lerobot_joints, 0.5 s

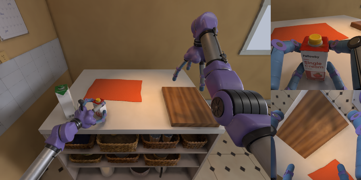R joints 83 -5 35 106 155 18, 792 -223 284, 6 -11 -99, -12 99 -11, 195, tips 0 -110 179, 109 0 179, 0 109 179, -109 0 179. L joints -6 31 110 -145 26 -61, 685 334 77, 95 -24 -20, -4 -72 70, 73, tips 0 48 177, 42 -6 175, 4 -45 176, -43 6 176. Camera 107 13 633, 82 12 -57, 15 -99 0
{"right_j1.pos": 82.9, "right_j2.pos": -5.1, "right_j3.pos": 35.4, "right_j4.pos": 106.1, "right_j5.pos": 155.1, "right_j6.pos": 18.2, "right_grip.pos": 100, "right_thumb_x.pos": 0.0, "right_thumb_y.pos": -109.6, "right_thumb_z.pos": 178.9, "right_index_x.pos": 109.4, "right_index_y.pos": 0.0, "right_index_z.pos": 179.0, "right_middle_x.pos": 0.0, "right_middle_y.pos": 109.4, "right_middle_z.pos": 179.0, "right_ring_x.pos": -109.4, "right_ring_y.pos": 0.0, "right_ring_z.pos": 179.0, "left_j1.pos": -6.1, "left_j2.pos": 31.4, "left_j3.pos": 109.9, "left_j4.pos": -144.9, "left_j5.pos": 26.0, "left_j6.pos": -61.2, "left_grip.pos": 37, "left_thumb_x.pos": 0.0, "left_thumb_y.pos": 47.6, "left_thumb_z.pos": 176.9, "left_index_x.pos": 42.3, "left_index_y.pos": -6.1, "left_index_z.pos": 175.3, "left_middle_x.pos": 4.1, "left_middle_y.pos": -44.9, "left_middle_z.pos": 176.1, "left_ring_x.pos": -43.2, "left_ring_y.pos": 5.5, "left_ring_z.pos": 176.0}

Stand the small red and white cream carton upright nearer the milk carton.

{"right_j1.pos": 82.9, "right_j2.pos": -5.1, "right_j3.pos": 35.4, "right_j4.pos": 106.0, "right_j5.pos": 155.1, "right_j6.pos": 18.2, "right_grip.pos": 100, "right_thumb_x.pos": 0.0, "right_thumb_y.pos": -109.6, "right_thumb_z.pos": 178.9, "right_index_x.pos": 109.3, "right_index_y.pos": 0.0, "right_index_z.pos": 179.0, "right_middle_x.pos": 0.0, "right_middle_y.pos": 109.3, "right_middle_z.pos": 179.0, "right_ring_x.pos": -109.3, "right_ring_y.pos": 0.0, "right_ring_z.pos": 179.0, "left_j1.pos": -6.3, "left_j2.pos": 31.5, "left_j3.pos": 109.9, "left_j4.pos": -144.9, "left_j5.pos": 25.9, "left_j6.pos": -61.0, "left_grip.pos": 42, "left_thumb_x.pos": 0.0, "left_thumb_y.pos": 53.0, "left_thumb_z.pos": 177.4, "left_index_x.pos": 47.3, "left_index_y.pos": -6.4, "left_index_z.pos": 175.5, "left_middle_x.pos": 4.2, "left_middle_y.pos": -50.4, "left_middle_z.pos": 176.5, "left_ring_x.pos": -48.5, "left_ring_y.pos": 5.8, "left_ring_z.pos": 176.3}
